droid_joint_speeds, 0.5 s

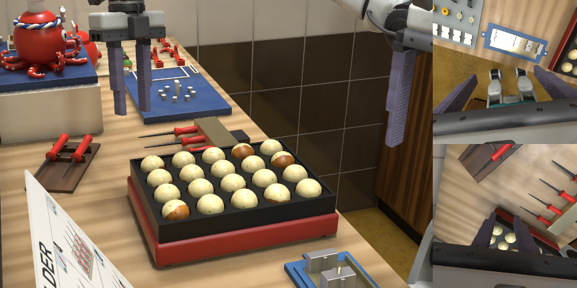R joints -10 107 6 75 -60 86 -102, 406 -574 150, 12 19 -97, -99 5 -12, 40. L joints 124 12 -91 91 123 -95 80, 372 -3 256, 0 0 -100, 0 -100 0, 128. Torso joints 331. Base. Camera 998 277 571, -62 -66 -43, -73 68 1

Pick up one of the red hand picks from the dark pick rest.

[-0.29, -0.10, -0.01, -0.47, 0.08, -0.40, 0.64, 0.69, 0.00, 0.00, 0.00, 0.00, 0.00, 0.00, 0.00, 0.00, 0.000, 0.000, 0.000, 0.000]
